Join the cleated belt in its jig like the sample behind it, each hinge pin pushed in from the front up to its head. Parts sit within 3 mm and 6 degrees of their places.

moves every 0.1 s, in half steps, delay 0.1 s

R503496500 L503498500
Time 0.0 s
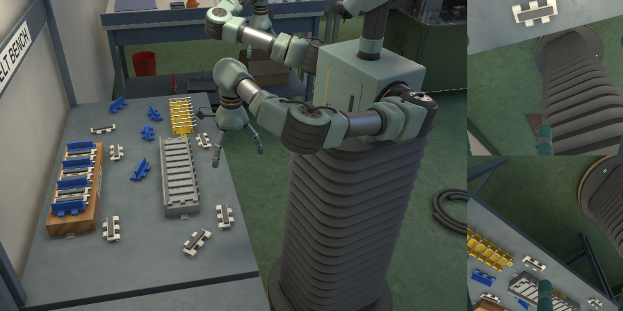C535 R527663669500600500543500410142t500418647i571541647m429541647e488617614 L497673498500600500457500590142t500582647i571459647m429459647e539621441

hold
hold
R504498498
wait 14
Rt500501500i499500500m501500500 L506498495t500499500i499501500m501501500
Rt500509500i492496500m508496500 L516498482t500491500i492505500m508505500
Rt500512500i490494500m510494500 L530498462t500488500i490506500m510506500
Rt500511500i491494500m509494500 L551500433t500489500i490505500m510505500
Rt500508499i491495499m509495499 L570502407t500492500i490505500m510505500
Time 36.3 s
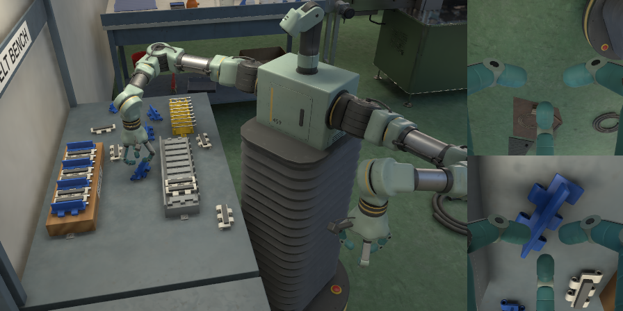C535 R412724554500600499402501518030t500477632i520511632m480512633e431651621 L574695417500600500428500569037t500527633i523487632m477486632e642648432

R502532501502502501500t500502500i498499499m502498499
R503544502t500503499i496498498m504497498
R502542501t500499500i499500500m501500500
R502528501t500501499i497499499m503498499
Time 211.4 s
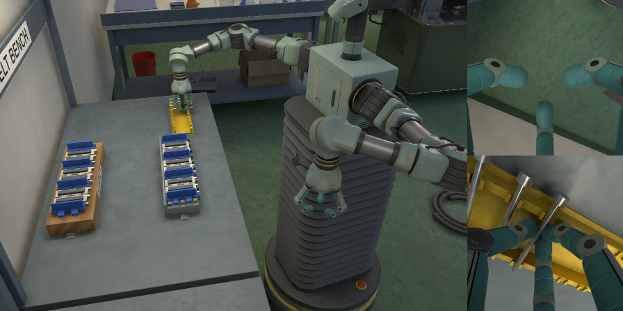C535 R442729662500600500518500402004t500482647i505501647m493502648e507654687 L555690451500600499527501596036t500526632i523487632m478487632e623644435

R507460490
R520456470
R538458441
R557462411
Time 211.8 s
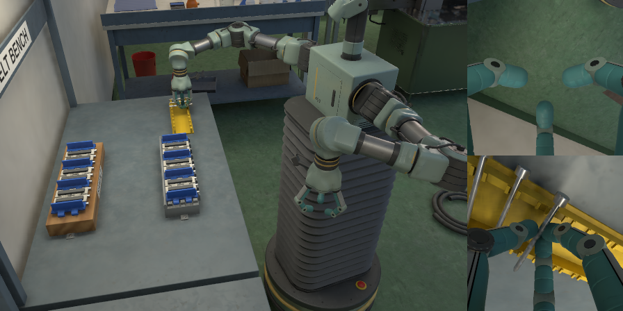C535 R443724661500600500518500402003t500483646i505502647m493502648e507653688 L555690451500600499527501596036t500526632i523487632m478487632e623644435

R571470389
R579474374
R582478367e477486474
R583478365
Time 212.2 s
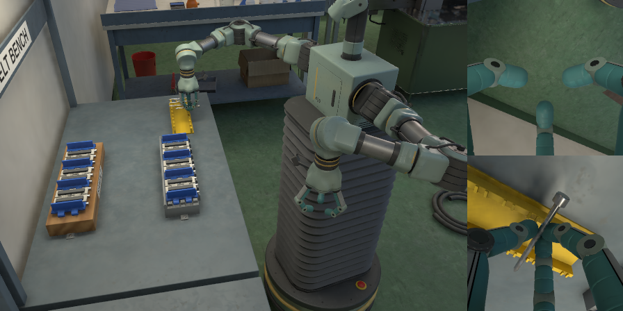C535 R455718641500600500518500402003t500484646i505502647m493502648e507650687 L555690451500600499527501596036t500526632i523487632m478487632e623644435

R582480364m510496495
R577482363i491496496
R570484360
R557488356
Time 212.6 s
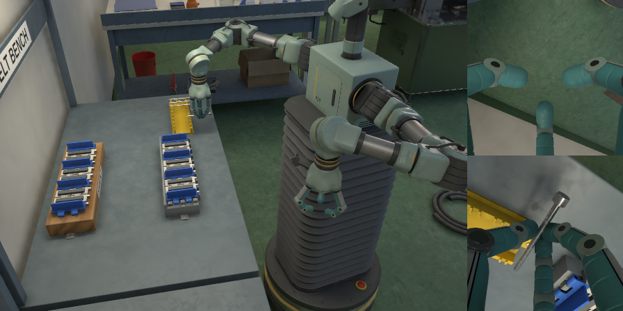C535 R467715621499600500518500402003t500484646i505502648m494502648e502649682 L555690451500600499527501596036t500526632i523487632m478487632e623643435

R547490351
R535494347
R524496344e443496360
R516498346e451502356
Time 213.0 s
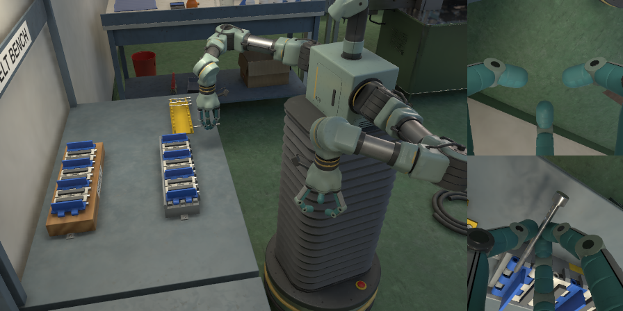C535 R476714593500600500518500402003t500484646i505501648m493502648e490649658 L555690451500600499527501596036t500526632i523487632m478487632e623643435

R512504351e461506356
R510514367e473514367
R510534388
R508548421
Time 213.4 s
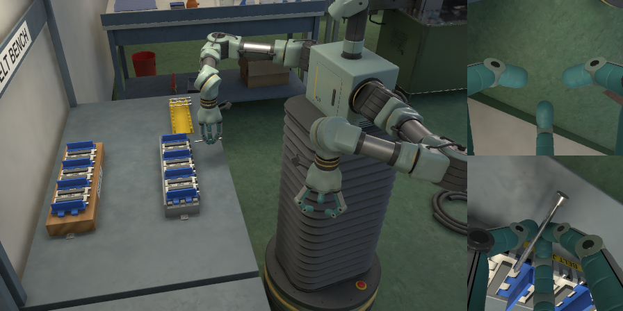C535 R478715571500600500518500402003t500484646i505501648m493502648e485649640 L555690450500600499527501596036t500526632i523487632m478487632e623643435

R505548456
R502538484
R501522498
hold
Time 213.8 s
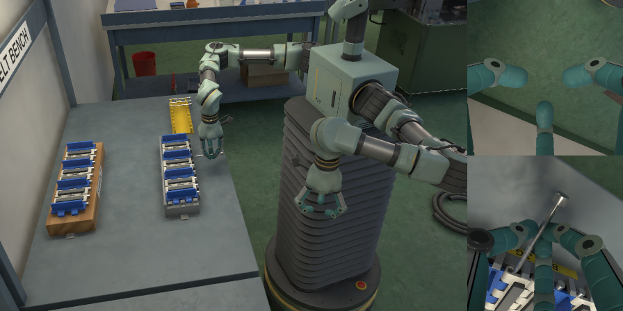C535 R478723560500600500518500402003t500484646i505501648m493502648e484654630 L555690450500600500527500596036t500526632i523487632m478487632e623644435

hold
hold
hold
hold
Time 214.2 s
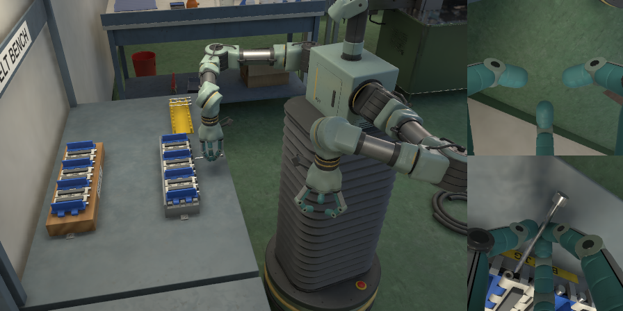C535 R478724560500600500518500402003t500484646i505501648m493502648e484655630 L555690450500600499527501596036t500526632i523487632m478487632e623644435

R501496506
hold
R501496506
hold
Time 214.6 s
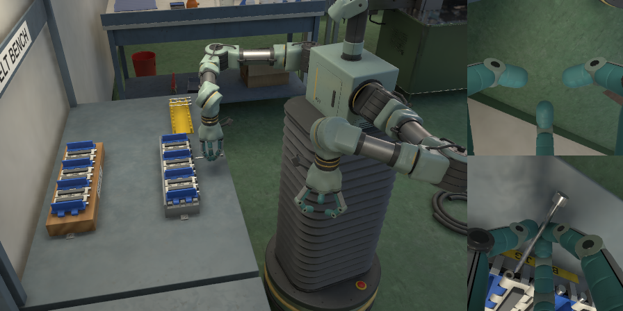C535 R478724560500600500518500402003t500484646i505501648m493502648e484655630 L555690450500600500527501596036t500526632i523487632m478487632e623644435

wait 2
R492502501501504498500
R481506499500506497500
R474506498
R472502497
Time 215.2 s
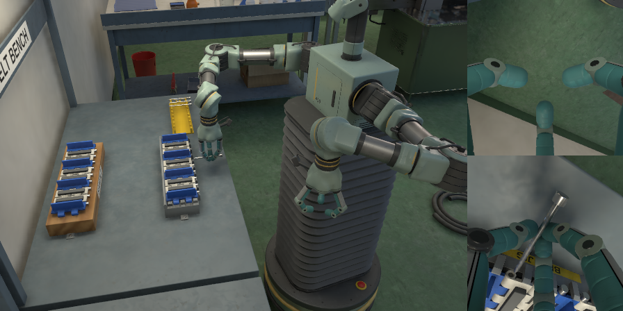C535 R477724560501600500516500401003t500484646i505501648m493502648e484655630 L555690450500600499527501596036t500526632i523487632m478487632e623644435

R470500498
R465498497
R465498497
R468496496
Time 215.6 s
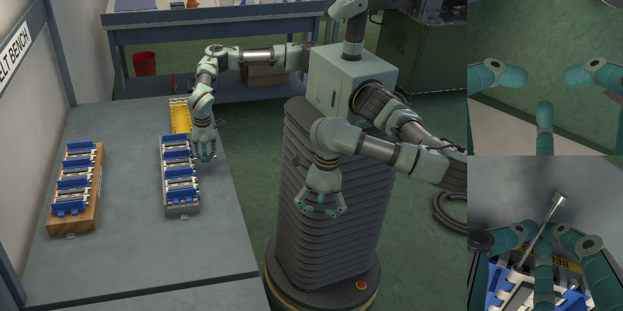C535 R471725559501600500515500401003t500484646i505501648m493502648e484656628 L555690450500600499527501596036t500526632i523487632m478487632e623644435

R480496498
hold
R496498502t500503499i492497496m508497496
Rt500504498i491497495m508497495
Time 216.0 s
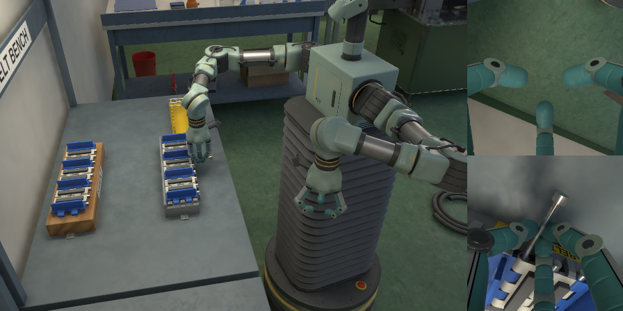C535 R468725558502600500515500401003t500483646i506501648m494502648e484656626 L555690450500600499527501596036t500526632i523487632m478487632e623644435

Rm509497495
hold
Rt500498499i500503500m500503500
Rt500498500
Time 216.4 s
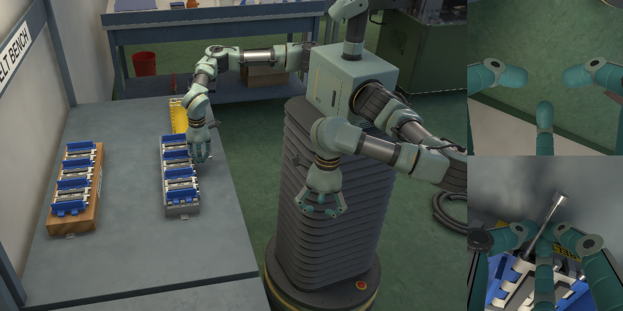C535 R468725558501600500515499401003t500484646i506501648m495502648e484656626 L555690450500600499527501596036t500526632i523487632m478487632e622644435

Rt500498500i500503500m500503500
Rt500498500i501502500
Rt500497500i501502500
Rt500497500m498501500
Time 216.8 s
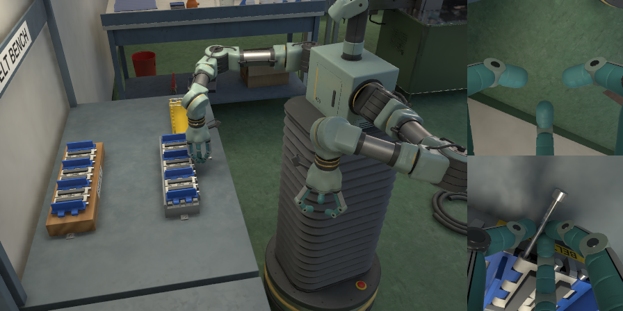C535 R467725558501600500515499401008t500481646i510504649m496504647e484656626 L555690450500600499527501596036t500526632i523487632m478487632e622644435

Rt500496500m498499500
Rm497498500
hold
Rt500499501
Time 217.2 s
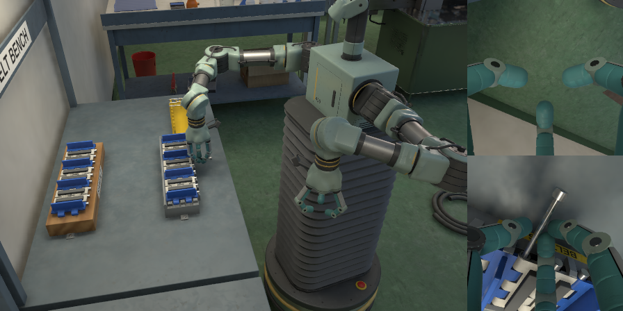C535 R467725558501600500515499401011t500476646i511505649m497503646e484656626 L555690450500600500527501596036t500526632i523487632m478487632e623644435

Rm497499500
hold
hold
R506484505500502507500i496499497m491503502
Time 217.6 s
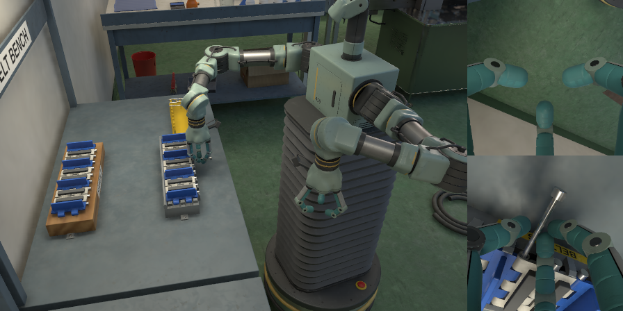C535 R467725558501600500516499401011t500476647i511506649m497502645e484656626 L555690450500600500527501596036t500526632i523487632m478487632e623644435

R517472507497502515500m487505503
R540466517495500524500m487506503
R564472524495496531500i499499499m496503501
R581482532495496534500m504499500
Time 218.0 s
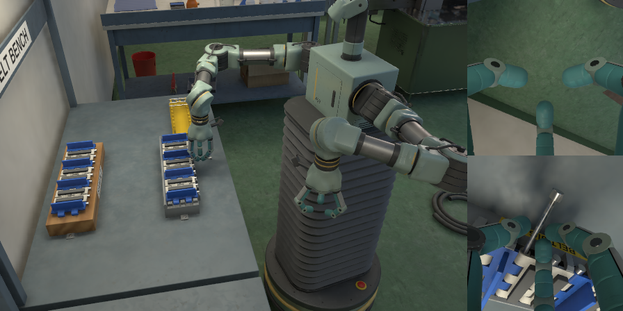C535 R470721559492600498515499401016t500476647i507504647m485506648e484653631 L555690450500600500527500596036t500526632i523487632m478487632e623644435

R585494532495496534500m507498499
R570508526495498534500m506498499
R551522518496498529500m504498499
R529530508496500519500
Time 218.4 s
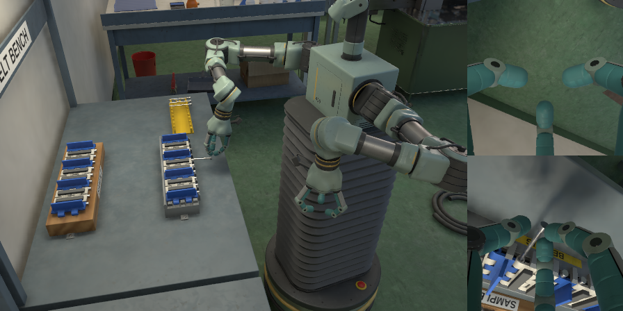C535 R483721564472596495517500402012t500476647i507504646m491505647e485652635 L555690451500600499527501596036t500526632i523487632m478487632e623644435

R514534505
R499526502
R490514500
R480502498
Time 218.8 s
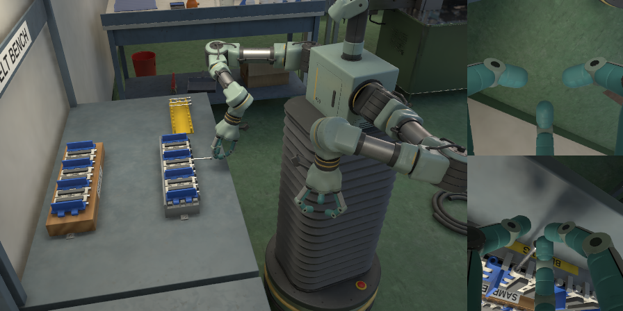C535 R485726565467594494517500402012t500476647i507504646m492504647e484655634 L555690450500600500527500596036t500526632i523487632m478487632e622644435

R471498496
R466494495
R464492496m501500499
R458492494
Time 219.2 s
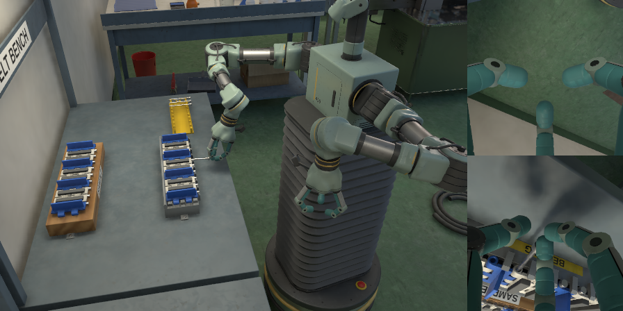C535 R480726563467594494517500402011t500476647i507504646m493504647e485655634 L555690450500600499527501596036t500526632i523487632m478487632e623644435

R447494491
R438496490m496501502e499496492
R438496490m499500501
R447496491
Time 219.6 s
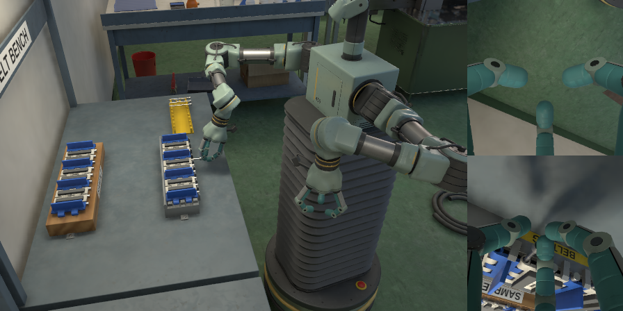C535 R472726562467594494517500401012t500476647i508504647m493504646e485655634 L555690450500600499527501596036t500526632i523487632m478487632e622644435

R459498495
R477498498
hold
Rm494501503
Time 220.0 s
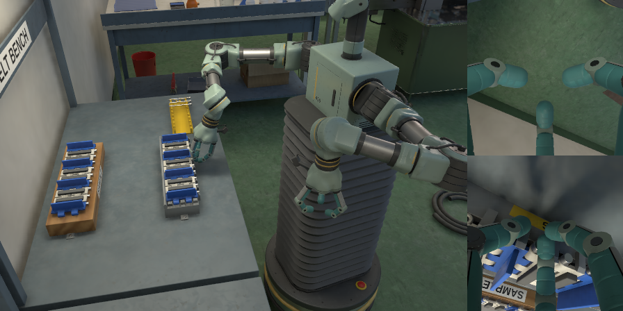C535 R465725560467594494517500402010t500476647i509504647m497504645e484655633 L555690450500600499527501596036t500526632i523487632m478487632e623643435

Rm490501504
Rm486501505
Rm482502505
Rm478502506
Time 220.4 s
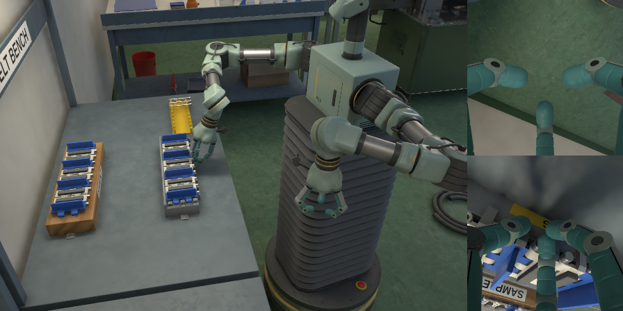C535 R465725560467594494518500402010t500476647i510504647m497504645e484655633 L555690450500600499527501596036t500526632i523487632m478487632e622643435

Rm477501506
R503496507m475502507
R518496513500500500500m475501507
R528484530503500490500
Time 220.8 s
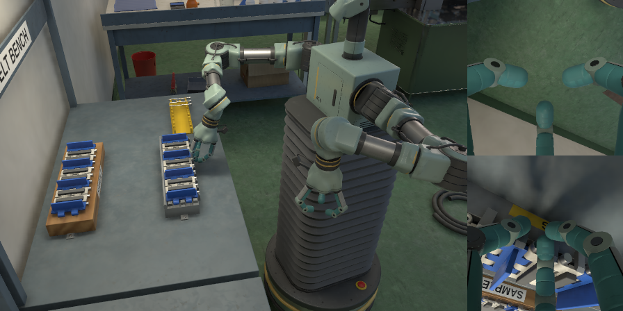C535 R466725560467594494518500402012t500476647i508504647m492504646e484655633 L555690450500600499527501596036t500526632i523487632m478487632e622643435

R531464550506502472500m482500505
R519450573506502465500m494498502
R502452593504500468500m502499500
R485468615503500475500m505499499
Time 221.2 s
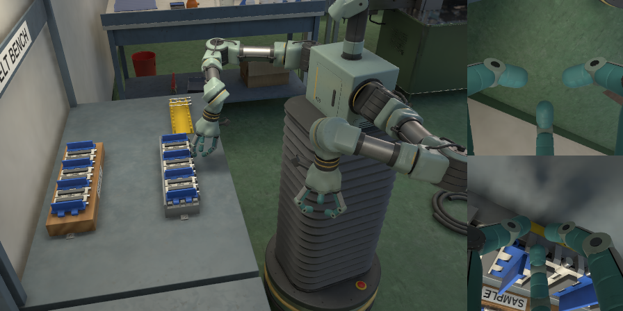C535 R469721567478597496517500402023t500476647i507504646m474504652e485652639 L555690450500600500527500596036t500526632i523487632m478487632e622643435

R473480636504500478500
R464490652504500481500
R461494659503500482500
R457498661503500485500e545492602
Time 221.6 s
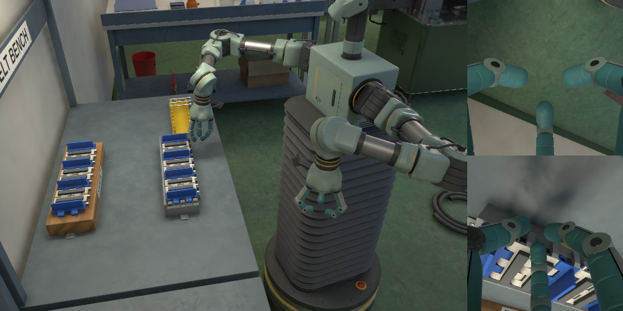C535 R465717591493600498518500402020t500476647i507504646m479503651e491649661 L555690451500600499527501596036t500526632i523487632m478487632e623643435

R457500661502500487500e544492589
R455502660
R455502660
R455506660501500498500
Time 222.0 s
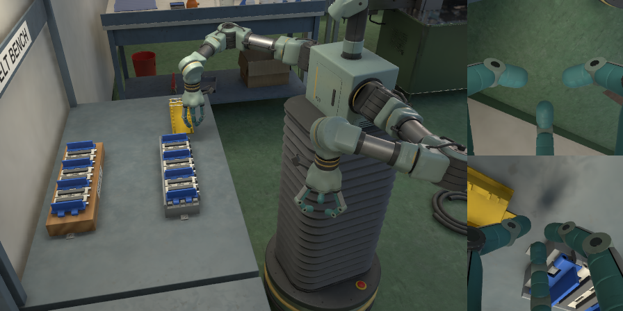C535 R457717617500600499518499402020t500476647i507504646m479503651e499648677 L555690451500600499527501596036t500526632i523487632m478487632e623643435

R452506661
R454506659
R453504656
R456504649
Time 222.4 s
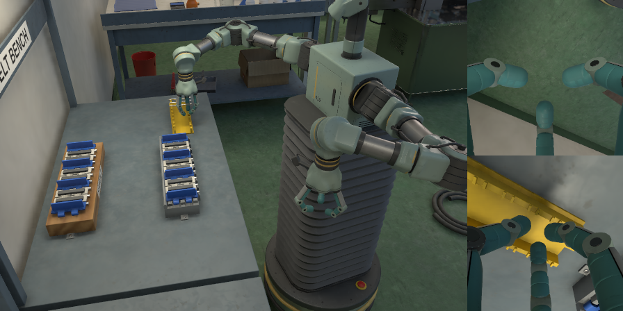C535 R449719644501600499518499402020t500476647i507504646m479503651e506650686 L555690451500600499527501596036t500526632i523487632m478487632e623643435

R459506638
R468512615
R477516582
R488514548
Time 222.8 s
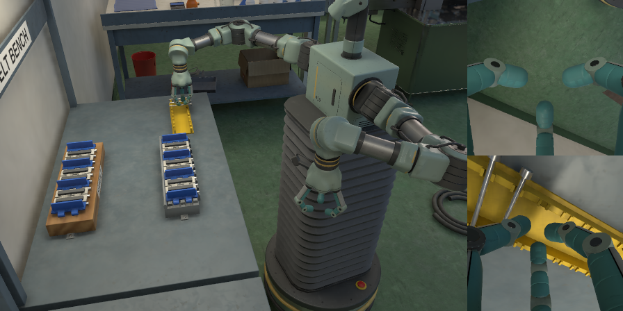C535 R442721666501600499518499402020t500476647i507504646m479503651e508651689 L555690451500600499527501596036t500526632i523487632m478487632e623643435

R495508521
hold
hold
hold
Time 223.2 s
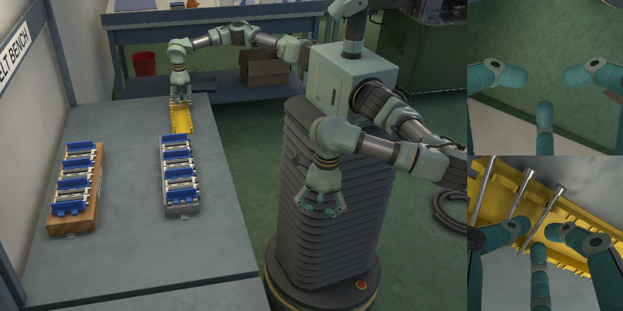C535 R440722671500600500518499402020t500476647i507504646m479503651e508652689 L555690451500600499527501596036t500526632i523487632m478487632e623643435

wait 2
R504498498
hold
R504496498
hold
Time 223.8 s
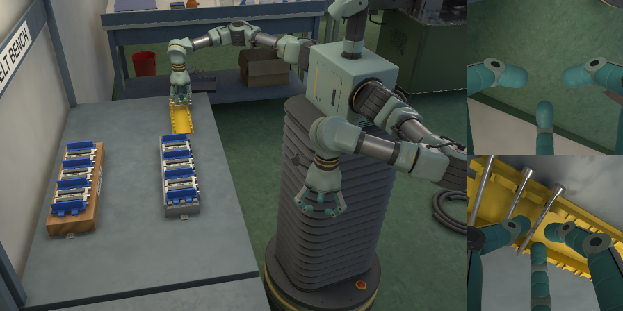C535 R441723670500600500518500402020t500476647i507504646m479503651e508652689 L555690451500600499527501596036t500526632i523487632m478487632e623643435

hold
R503510500
R503524500
R503532500
R503532500
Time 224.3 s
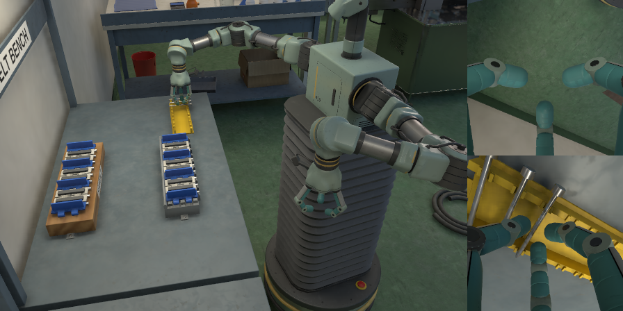C535 R441725670500600500518500402020t500476647i507504646m479503651e508653688 L555690451500600499527501596036t500526632i523487632m478487632e623643435

R503520500
R503510500
hold
hold
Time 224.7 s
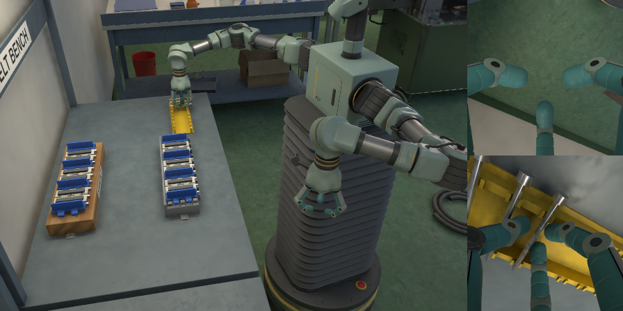C535 R441729670500600500518500402020t500476647i507504646m479503651e508655688 L555690451500600499527501596036t500526632i523487632m478487632e623643435

hold
Rt500506499i497498500m518499495
hold
Rt500505500
Rt500504500
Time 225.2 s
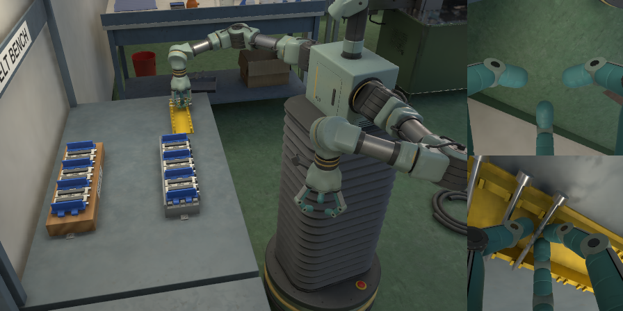C535 R441729670500600500518500402007t500481646i506502647m492503648e507655688 L555690451500600499527501596036t500526632i523487632m478487632e623643435

Rt500504501m504499499
Rt500501499i496499498m505498497
Rt500504498i492497496m508496495
hold
R503490500i492497496m509496496
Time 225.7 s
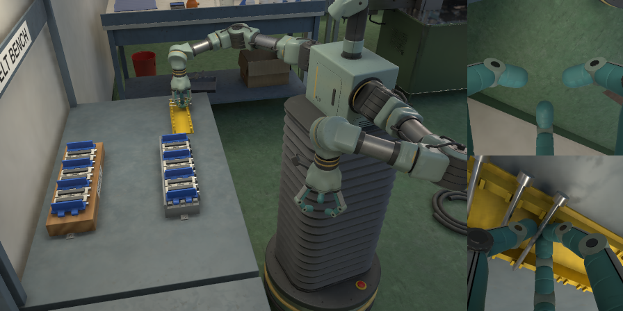C535 R441729670500600500518500402005t500482647i506502647m494502647e508655688 L555690451500600499527501596036t500526632i523487632m478487632e623643435

R503480500
R505468494
R509456487
R523452462e505474504
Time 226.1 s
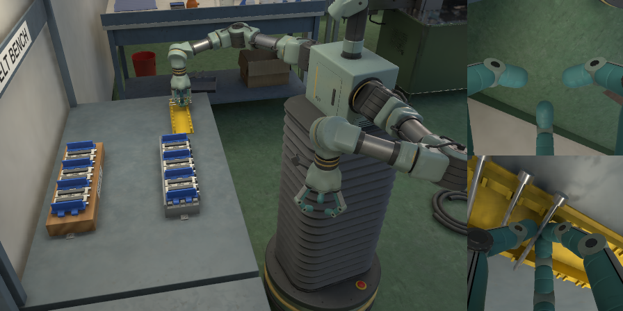C535 R441727670500600500518500402004t500483646i506501647m494502648e508654689 L555690451500600499527501596036t500526632i523487632m478487632e623643435

R541458431t500504498
R561466396
R573474372
R580478360
